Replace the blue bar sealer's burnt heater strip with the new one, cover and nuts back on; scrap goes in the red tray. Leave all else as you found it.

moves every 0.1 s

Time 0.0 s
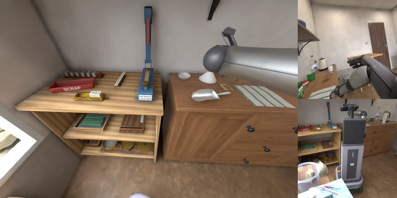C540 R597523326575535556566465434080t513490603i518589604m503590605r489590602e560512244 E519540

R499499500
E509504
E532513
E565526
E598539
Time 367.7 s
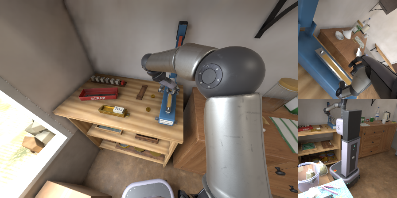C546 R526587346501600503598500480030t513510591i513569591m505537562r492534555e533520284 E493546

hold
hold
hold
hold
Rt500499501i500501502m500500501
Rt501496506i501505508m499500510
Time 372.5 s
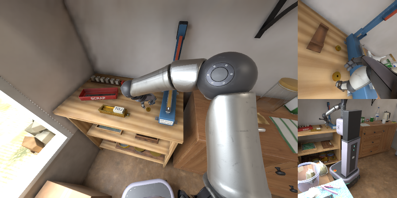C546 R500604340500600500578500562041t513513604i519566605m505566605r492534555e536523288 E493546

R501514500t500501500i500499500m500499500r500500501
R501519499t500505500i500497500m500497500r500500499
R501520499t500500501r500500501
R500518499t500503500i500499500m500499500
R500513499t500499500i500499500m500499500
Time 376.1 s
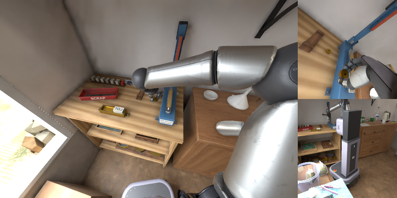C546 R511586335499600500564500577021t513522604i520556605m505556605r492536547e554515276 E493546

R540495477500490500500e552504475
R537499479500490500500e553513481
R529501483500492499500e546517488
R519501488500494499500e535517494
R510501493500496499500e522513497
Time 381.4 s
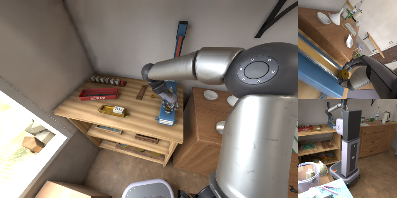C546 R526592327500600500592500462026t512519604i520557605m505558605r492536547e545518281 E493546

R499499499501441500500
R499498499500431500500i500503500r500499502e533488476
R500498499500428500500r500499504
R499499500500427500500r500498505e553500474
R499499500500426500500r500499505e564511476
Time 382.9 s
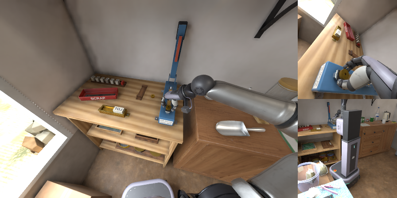C546 R525592326500600498420501560030t512517604i520560605m505561605r492533555e600550265 E493546

R499499500502460501500t500505500i500495500m500495500
R498499500501476501500t500504500i500497500m500496500
R499499499500497500500m500498499
R499499499500517500500t501510497i499496498m500496498r500501498
R499500499500536499500t502517495i498493498m500494497r500500497
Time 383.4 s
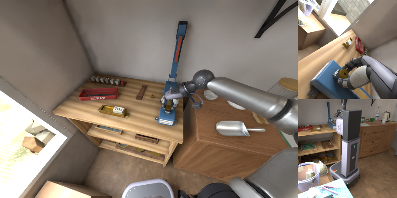C546 R526592327500600499406500535023t512521605i520556605m505556605r492534555e599551267 E493546

R499499499500551500500e505496486
R499499500500561500500t502517495i499492498m499492497r500500498
R498499500501565501500t502516496i499491498r500500498
R498499500501568500500r500500498
R499499500501570500500r500500498e469455513
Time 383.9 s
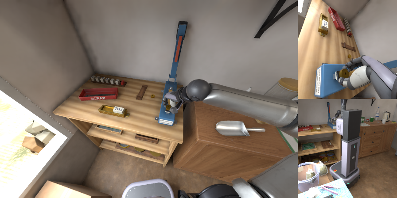C546 R525592327501600499460502592021t512522604i520556605m505556605r492534551e598544265 E493546

R499499500501572500500
R499499500502574500500r500500498
R499499501502574500500e438455528
R499499500502575500500
R499499500501574500500r500501499e438476529
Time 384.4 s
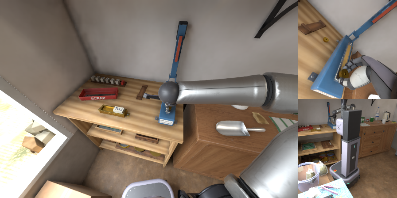C546 R526592327500600499557501582021t512522604i520555605m505556605r492534549e577525274 E493546

R499499500501574500500
R499499500501574499500
R499499499500574499500e445492516
R499499499500571499500t502511497i499495499m500495499r500501499e443489507
R499499499500561499500t501503500i500499500m500499500r500500499
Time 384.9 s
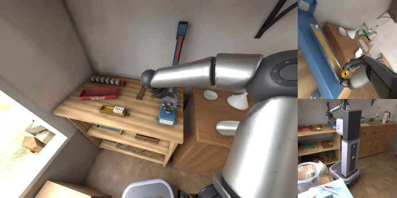C546 R526592327500600499600500492021t511522604i520555605m505556605r492535548e554520282 E493546

R499498500501544500500t500499500i500501500m500501500r500499500
R499499500501514500500t500498500i500502500m500502500r500499501
R499499499501484500500t500497500i500503500m500503500
R499499499500457500500t500495500i500505500m500504500r500500501
R499499499500439500500t501496500m500504500r500500504e523488479
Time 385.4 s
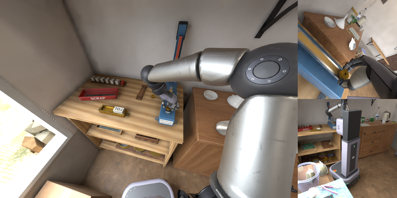C546 R526592327500600500597500476028t511518605i520559606m505560605r492534548e548517281 E493546

R499499499500430500500t501498500r500499505
R499499499500427500500r500499505e545495475
R499499499500427500500t501500500i500501500m501500500r500500504
R499499499500426500500e564513476
R498499499500426500500e579536483
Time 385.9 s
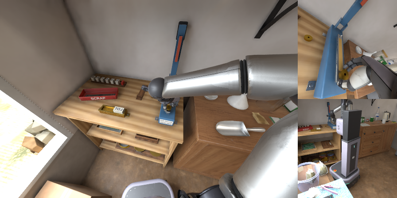C546 R526592327499600499572501569033t512516605i520562605m505562605r492534555e565516271 E493546

R498499499501426500500e588560488
R499499499501427500500e583571487
R500500500501427500500e569576486
R500499500501429500500
R500499500501431500500
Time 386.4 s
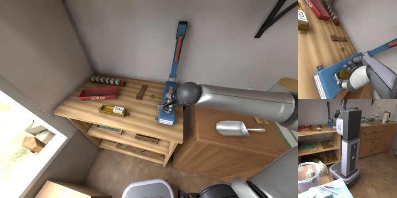C546 R525592326500600498478502597033t512516605i520562605m506562605r492534555e595541266 E493546

R500499501502432500500
R500499501502433501500t500503500i500497500m500497500
R500499501502439501500t500505500i500494500m500495500
R499499501501448501500t500505500m500495500
R499499500501464501500t500505500i500495500m500495500
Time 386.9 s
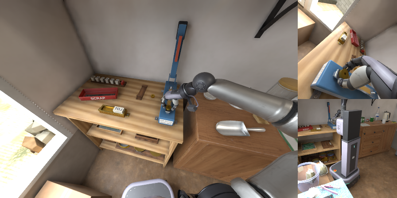C546 R526592327500600499411501545025t513520605i520558606m506558605r492534555e599550266 E493546

R498499500501479501500t500502500i500498500m500499500
Rt500509498i499496499m500497499r500500499
Rt500516496i499493498m499494498r500500497
Rt500516495m499494497
Rt500512496i499495498m500495498
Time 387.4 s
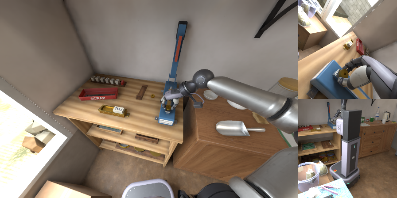C546 R525592327499600500404499528021t513522605i520555605m505556605r492534553e598551268 E493546

R499499500500505499500t500514496i499494498m500495498r500500498
R499499500500517499500t500516495i499493498m500494498r500500498e505503493
R499499500500532499500r500500498
R499499500500548500500r500500498
R499499500500558500500r500500498
